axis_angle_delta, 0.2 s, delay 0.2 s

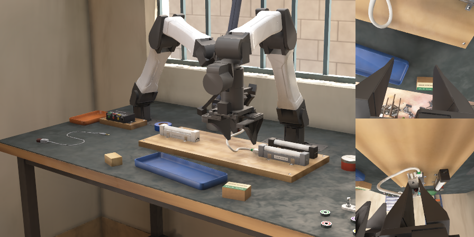R 260 204 880, 11 60 -79, -99 6 -9, 15. L 396 297 906, 0 0 -100, 5 100 0, 75. Camera 1721 1017 1350, -79 -55 -25, -57 82 -3

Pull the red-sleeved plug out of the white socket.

right position: 0.1 -1.0 -0.3; rotation: 0.34 0.87 0.35 0.6; gripper: 0.5
left position: -0.2 0.0 -0.2; rotation: -0.01 0.04 -1.00 2.5; gripper: 6.8
